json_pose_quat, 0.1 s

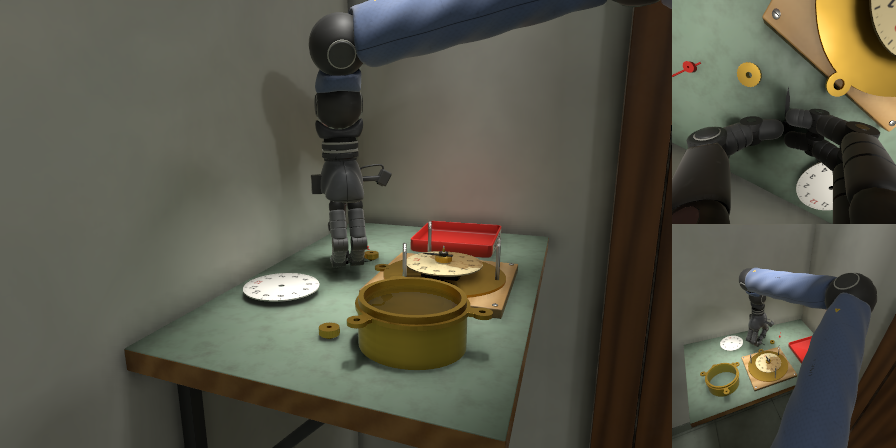R 817 99 13, -1 0 -100, -98 18 0, 1, tips 0 -12 158, 15 11 161, -15 11 160. Base. Camera 41 374 279, 92 -31 -23, -33 -94 -3
{"arm": {"position": [0.817, 0.099, 0.013], "rotation": [0.003, 0.641, -0.768, 0.000], "gripper": 0.001, "thumb": [0.000, -0.012, 0.158], "index": [0.015, 0.011, 0.161], "middle": [-0.015, 0.011, 0.160]}, "base": [0.000, 0.000, 0.000]}

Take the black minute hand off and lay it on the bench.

{"arm": {"position": [0.819, 0.103, 0.005], "rotation": [0.001, 0.618, -0.786, 0.002], "gripper": 0.000, "thumb": [0.000, -0.010, 0.157], "index": [0.015, 0.009, 0.159], "middle": [-0.015, 0.009, 0.159]}, "base": [0.000, 0.000, 0.001]}
